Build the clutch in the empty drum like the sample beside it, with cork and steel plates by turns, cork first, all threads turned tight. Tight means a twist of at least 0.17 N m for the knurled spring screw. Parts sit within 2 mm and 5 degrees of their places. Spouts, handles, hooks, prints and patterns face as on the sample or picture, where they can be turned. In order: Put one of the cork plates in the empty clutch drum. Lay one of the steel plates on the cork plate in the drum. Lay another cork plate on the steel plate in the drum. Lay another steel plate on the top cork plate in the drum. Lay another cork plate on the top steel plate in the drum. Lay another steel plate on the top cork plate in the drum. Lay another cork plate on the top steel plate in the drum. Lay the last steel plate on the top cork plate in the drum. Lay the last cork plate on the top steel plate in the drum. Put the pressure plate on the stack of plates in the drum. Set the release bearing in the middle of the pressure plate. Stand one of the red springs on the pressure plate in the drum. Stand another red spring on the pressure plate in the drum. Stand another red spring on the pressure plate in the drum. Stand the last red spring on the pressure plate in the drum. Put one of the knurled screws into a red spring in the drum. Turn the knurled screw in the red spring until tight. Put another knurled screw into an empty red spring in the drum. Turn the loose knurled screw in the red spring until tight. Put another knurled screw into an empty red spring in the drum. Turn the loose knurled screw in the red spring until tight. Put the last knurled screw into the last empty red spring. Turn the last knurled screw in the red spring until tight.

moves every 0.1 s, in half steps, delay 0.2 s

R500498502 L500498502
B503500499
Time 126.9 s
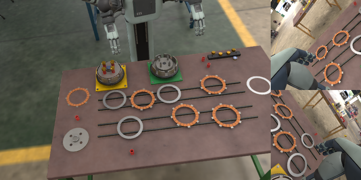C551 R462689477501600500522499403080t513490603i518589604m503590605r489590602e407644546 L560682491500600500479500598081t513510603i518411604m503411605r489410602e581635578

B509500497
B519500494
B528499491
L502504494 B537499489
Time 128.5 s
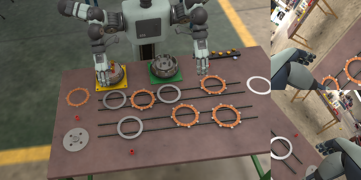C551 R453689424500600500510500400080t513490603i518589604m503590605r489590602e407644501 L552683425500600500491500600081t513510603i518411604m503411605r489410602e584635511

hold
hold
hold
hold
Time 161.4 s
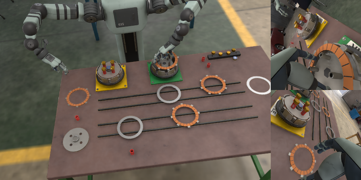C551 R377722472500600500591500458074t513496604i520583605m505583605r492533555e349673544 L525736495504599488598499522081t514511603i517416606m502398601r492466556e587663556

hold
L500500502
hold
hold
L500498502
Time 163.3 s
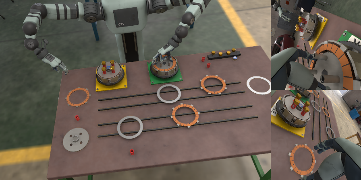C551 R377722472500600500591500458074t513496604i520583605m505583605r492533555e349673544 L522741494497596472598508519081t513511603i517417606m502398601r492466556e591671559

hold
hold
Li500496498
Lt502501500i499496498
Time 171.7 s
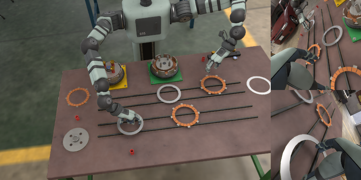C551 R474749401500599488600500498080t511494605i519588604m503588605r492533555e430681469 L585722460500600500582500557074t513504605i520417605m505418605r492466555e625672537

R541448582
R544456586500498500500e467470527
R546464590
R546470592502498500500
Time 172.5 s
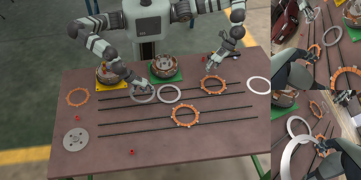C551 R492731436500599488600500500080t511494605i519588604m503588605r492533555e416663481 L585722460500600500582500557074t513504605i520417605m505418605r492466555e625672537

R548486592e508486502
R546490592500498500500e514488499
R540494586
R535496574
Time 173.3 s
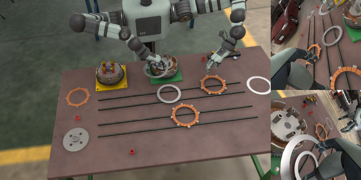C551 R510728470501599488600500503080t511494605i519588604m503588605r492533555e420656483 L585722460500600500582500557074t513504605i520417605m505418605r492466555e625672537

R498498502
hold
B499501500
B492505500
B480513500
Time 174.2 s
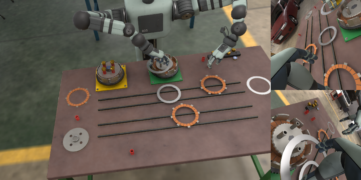C551 R518728485501599489600499504080t511494605i519588604m503588605r492533555e428655496 L592722473500600500582500557074t513504605i520417605m505418605r492466555e632672551

R494504490500500500500 B479514500
hold
hold
hold
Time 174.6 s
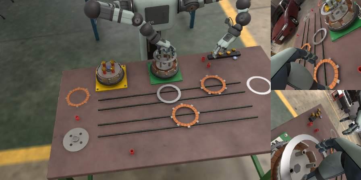C551 R525728497500599487600500504080t511494605i519588604m503588605r492533555e434655506 L599722485499600499582501557074t513504605i520417605m505418605r492466555e637671560

hold
hold
hold
hold
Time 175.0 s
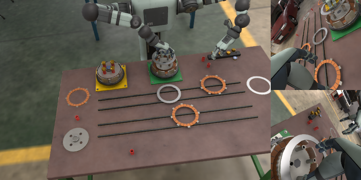C551 R524728495501599488600500504080t511494605i519588604m503588605r492533555e434655505 L598722483500600500582500557074t513504605i520417605m505418605r492466555e637672560

hold
hold
hold
R500510502502500500500
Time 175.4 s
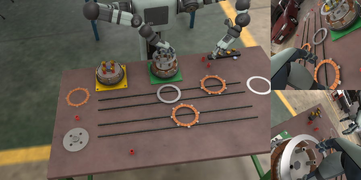C551 R524728495501599488600500504080t511494605i519588604m503588605r492533555e434655505 L598722483500600500582500557074t513504605i520417605m505418605r492466555e637672560

R500522502504500498500
R500530500504500496500
R498532498504500496500
R498532500
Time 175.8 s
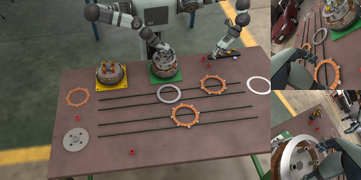C551 R524733495502600490600498504080t511494605i519588604m503588605r492534555e434658503 L598722484500600500582500557074t513504605i520417605m505418605r492466555e637672560

R498528502
R498524502
R498518502
R498508502
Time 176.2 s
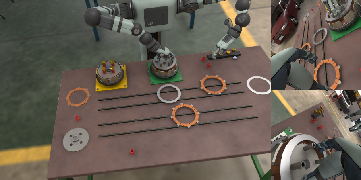C551 R524739495503600492600498504080t511494605i519588604m503588605r492533555e435661501 L598722483500600500582500557074t513504605i520417605m505418605r492466555e637672560

hold
hold
Rt501501500i501493502m502495501
Rt501503500m502493501
Rt501502500
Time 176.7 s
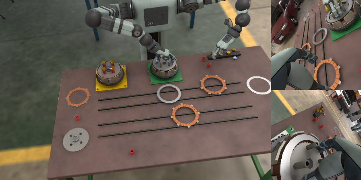C551 R524740495503600492600498504080t511494605i519588604m503588605r492533555e435663500 L598722484500600500582500557074t513504605i520417605m505418605r492466555e637672560

hold
Ri500499500
hold
Rt500502501i500498500m500497500
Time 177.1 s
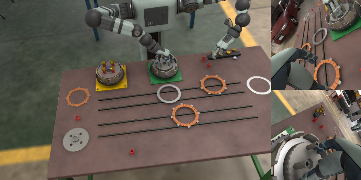C551 R524740495503600491600498504073t512495604i520581606m505581606r492533555e435663500 L598722484500600500582500557074t513504605i520417605m505418605r492466555e637672560

Rt500513502i500492501m500492500r500501498
Rt501523502i500488501m500488499r500500497
Rm500492499
Rt501493498i500508499m500508500r500500502
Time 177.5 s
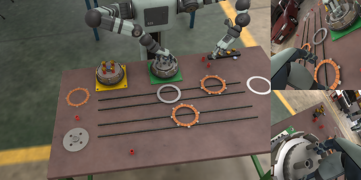C551 R524740495503600491600498504066t512499606i520578606m505578606r492534555e435663500 L598722484500600500582500557074t513504605i520417605m505418605r492466555e637672560

Rt501485497i500511499
Rt501482496
Rt501488496
Rt500497499
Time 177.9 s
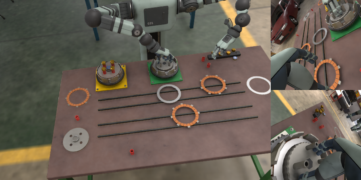C551 R524740495502600491600498504063t512503606i520578606m505578605r492534555e435662501 L598722484500600500582500557074t513504605i520417605m505418605r492466555e637672560

R498486502500500500500t499501501i500502500m500502500 L494500498498508500500
R498466502 L493504486496522500500
R488448499500504500500t500502501 L491510478496532500500
R468442495500512500500 L489512476496534498500
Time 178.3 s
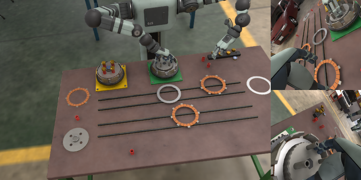C551 R524739495502600492600498504075t513494603i520581606m505582605r492534555e435662501 L597722483500600500583501555074t513504605i520417605m505418605r492466555e637671560

R440448489502520498500e438490543 L487514475496534498500
R417462486502528498500e418506551 L487516477494534500500
R403474482502534498500 L487518477494534500500
R399480480502536500500 L489520478496534500500
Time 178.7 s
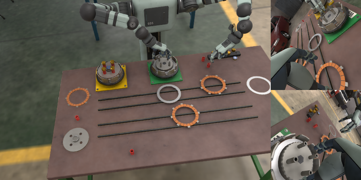C551 R518728493502600492600498495075t513495604i520583606m505583605r492534555e427657508 L596725477500600497594501533074t513504605i520417605m505418605r492466555e633666551

R401484480502536500500 L489522476496534498500
R401486480502536500500 L491524476494534498500
R401488480502536500500 L491524476494534500500
R401490482502536500500 L491526476496534500500
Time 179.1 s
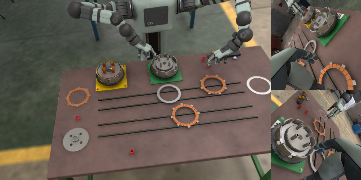C551 R496724488501600493595497469074t513495604i520583606m505583605r492534555e408661522 L593730472499600494600501507074t513504605i520417605m505418605r492466555e627663540

R401492482502536500500 L489532476496534498500
R401492482502536500500 L489538478496534498500
R401494484502536500500 L491544478496532500500
R403496484502536500500 L493552478496528500500
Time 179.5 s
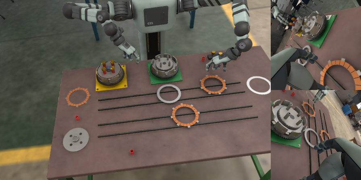C551 R474722484500600495583497445074t513495604i520583606m505583605r492534555e396671536 L591736466498600491598501481074t513504605i520417605m505418605r492466555e619663528

R403498482502536502500 L497554484496522500500
R403500482502536502500 L498546492496514500500
R403502484500536500500 L500530498498506500500
R403504482500536500500 L500512502
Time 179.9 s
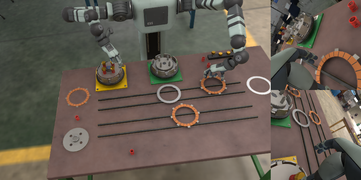C551 R452721479500600496565497424074t513495604i520583606m505583605r492534555e390683545 L589747461496599489592500460074t513504605i520417605m505418605r492466555e611668518

R403508482502536502500
R401512482502536502500
R401518480502536500500 L502500502
R405526482502534500500
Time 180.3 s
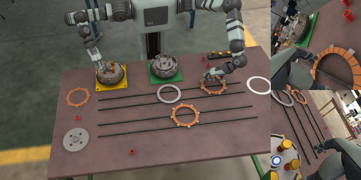C551 R431722475500600498542498409074t513495604i520583606m505583605r492534555e388692550 L589751460495599489591499458074t513504605i520417605m505418605r492466555e611671516

R409536484502534500500e497516512
R413546484500532500500e497512514
R426556487500526502500e499514514
R448560492500520502500e499516512
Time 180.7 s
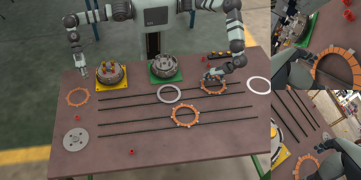C551 R410728471501600499517499401074t513495604i520583606m505583605r492534555e388698553 L589751460496599489591499458074t513504605i520417605m505418605r492466555e611671516

R470556495500512500500e502520506
R488548499500506500500e502518504
R498530500e500504506
Re500502504
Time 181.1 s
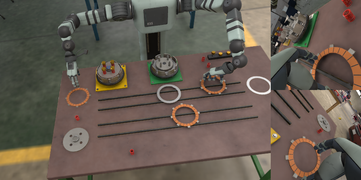C551 R397741468501600501501501400074t513495604i520583606m505583605r492534555e388702556 L589751460496599489591499458074t513504605i520417605m505418605r492466555e611671516

R502500502
hold
hold
hold
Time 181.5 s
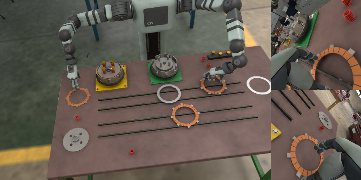C551 R396746468500600500500500400074t513495604i520583606m505583605r492534555e388703557 L589751460496599489591499458074t513504605i520417605m505418605r492466555e611671516

hold
R506496502 L504500502
hold
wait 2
L506512504500506500500
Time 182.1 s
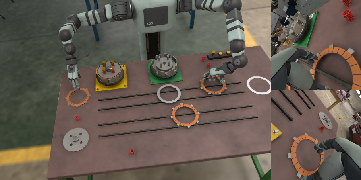C551 R397746468500600500501500400074t513495604i520583606m505583605r492534555e388703557 L589751460496599489591499458074t513504605i520417605m505418605r492466555e611671516

L510526506500512500500
L508530504
L504526502
L502516502
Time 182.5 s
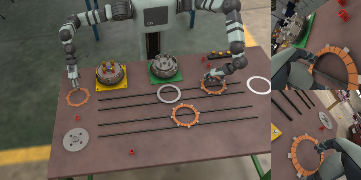C551 R397745468500600500500500400074t513495604i520583606m505583605r492534555e388703557 L590754461495599489589499454074t513504605i520417605m505418605r492466555e610672515

R502496502
hold
hold
Lt499507499i498501501m498493500
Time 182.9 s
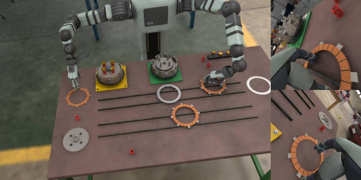C551 R397745468500600500500500400074t513495604i520583606m505583605r492534555e388703557 L591758461495599489588499453074t513504605i520417605m505418605r492466555e610674514

Lt499509498i499490497m498490499
Lt499507498m499490498
Lt499511496i500490497m499490498
Lt499518492i501490496m499490497
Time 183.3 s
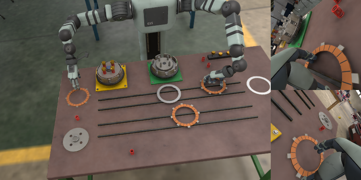C551 R397745468500600500500500400074t513495604i520583606m505583605r492534555e388703557 L590758461495599489588499453080t512506604i518414605m504414606r492466555e610674514

Li501490496m499490498
Lt500520491
Lt500523489i501490496
Lt500522490
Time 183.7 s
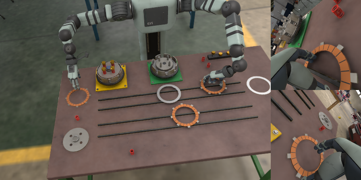C551 R397745468500600500500500400074t513495604i520583606m505583605r492534555e388703557 L591758461495599489588499453080t511505605i518413604m504413605r492466555e610674514

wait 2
L500480504
L498460504
L485444511498496500500
L469436519500492500500
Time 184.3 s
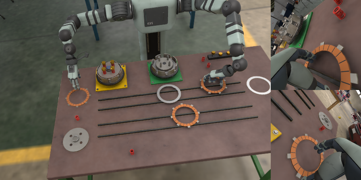C551 R397745468500600500500500400074t513495604i520583606m505583605r492534555e388703557 L590755461495599489588499453080t510506604i518414604m504413605r492466555e610673514

L449430528500488500500
L432434535500484500500
L422442543502480502500
L418450545502480502500
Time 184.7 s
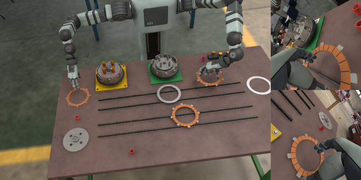C551 R397745468500600500500500400074t513495604i520583606m505583605r492534555e388703557 L580740466496599488592499461080t510506604i518414604m504413605r492466555e613662523

L416456544502480500500
L412462546502478500500
L410468548500478502500
L410474548500478502500
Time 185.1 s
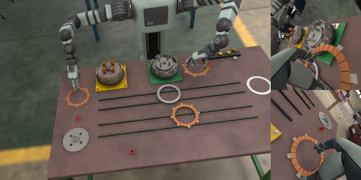C551 R397745468500600500500500400074t513495604i520583606m505583605r492534555e388703557 L563731474498599489597499475080t510506604i518414604m504413605r492466555e617658529

L408480550502476502500
L406486550502476502500
L408494548502476502500
L410502548502478502500
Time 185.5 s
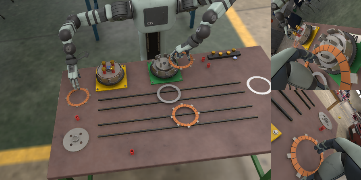C551 R397745468500600500500500400074t513495604i520583606m505583605r492534555e388703557 L543726485499599489600500492080t510506604i518414604m504413605r492466555e617656532

L426522541500482502500
L449540530500486500500
L473544517
L494540508500498502500
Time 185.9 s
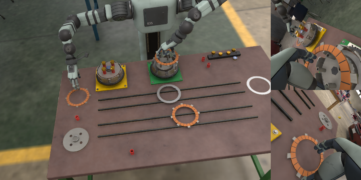C551 R397745468500600500500500400074t513495604i520583606m505583605r492534555e388703557 L524731494501599490600500508080t510506604i518414604m504413605r492466555e607653525

L504524502e503522486
L504508502
hold
hold
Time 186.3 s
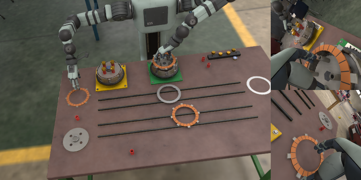C551 R397745468500600500501500400074t513495604i520583606m505583605r492534555e388703557 L523736495500599490600501509080t510506604i518414604m504413605r492466555e607656521

L502508502
L506520502
L506522502
R502498502 L504518502
